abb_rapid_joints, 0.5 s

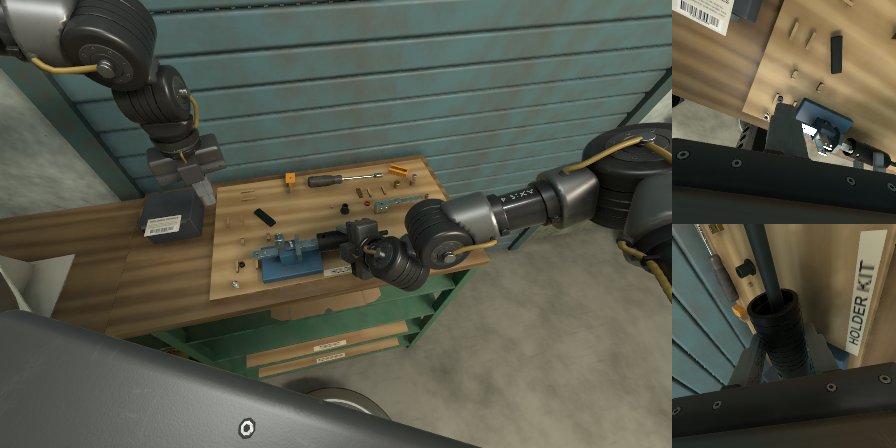R joints 89 5 -118 117 -27 -55 -128, 475 90 75, 55 55 -63, -58 -28 -76, 42. L joints 126 52 -122 125 -76 15 17, 428 359 191, 0 0 -100, 63 -78 0, 0. Torso joints 753. Base. Head 14 52. Camera 123 19 592, 60 15 -79, 24 -97 0
T_ROB_R: MoveAbsJ [88.8,5.5,-117.7,116.7,-27.5,-55.2,-127.5], vmax, fine, tool0;
T_ROB_R: g_MoveTo 42.1;
T_ROB_L: MoveAbsJ [125.6,52.3,-122.1,125.0,-75.7,15.5,17.5], vmax, fine, tool0;
T_ROB_L: g_MoveTo 0.0;
Set_torso [753.0];
Set_base [0.0,0.0,0.0];
Set_head [14.1,52.0];

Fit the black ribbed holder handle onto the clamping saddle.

T_ROB_R: MoveAbsJ [88.0,-0.4,-115.3,114.7,-35.0,-57.0,-120.0], vmax, fine, tool0;
T_ROB_R: g_MoveTo 32.2;
T_ROB_L: MoveAbsJ [125.6,52.3,-122.0,125.1,-75.7,15.5,17.6], vmax, fine, tool0;
T_ROB_L: g_MoveTo 0.4;
Set_head [14.0,52.0];
